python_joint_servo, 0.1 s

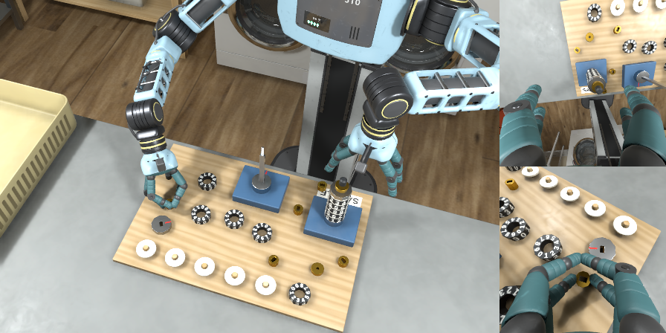R joints 31 41 -32 88 67 -59 61, 593 -202 40, 45 48 -75, 73 -68 0, 0, tips 19 -7 127, 19 3 125, -19 17 130, -19 -16 130. L joints 111 49 -96 101 -75 97 -38, 469 202 263, 0 0 -100, 0 -100 0, 112, tips 19 66 131, 19 -66 131, -19 -66 131, -19 66 131. Torso joints 731. Camera 1116 266 1111, -53 -26 -81, -44 90 0
right.servo_j([0.536, 0.710, -0.563, 1.529, 1.170, -1.028, 1.067])
right.gripper.move(0.000)
right.move_thumb(0.019, -0.007, 0.127)
right.move_index(0.019, 0.003, 0.125)
right.move_middle(-0.019, 0.017, 0.130)
right.move_ring(-0.019, -0.016, 0.130)
left.servo_j([1.934, 0.849, -1.667, 1.755, -1.303, 1.700, -0.659])
left.gripper.move(0.112)
left.move_thumb(0.019, 0.066, 0.131)
left.move_index(0.019, -0.066, 0.131)
left.move_middle(-0.019, -0.066, 0.131)
left.move_ring(-0.019, 0.066, 0.131)
torso.move(0.731)

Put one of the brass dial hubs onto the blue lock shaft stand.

right.servo_j([0.547, 0.720, -0.557, 1.553, 1.171, -1.050, 1.087])
right.gripper.move(0.004)
right.move_thumb(0.019, -0.014, 0.130)
right.move_index(0.019, 0.012, 0.129)
right.move_middle(-0.019, 0.011, 0.129)
right.move_ring(-0.019, -0.011, 0.129)
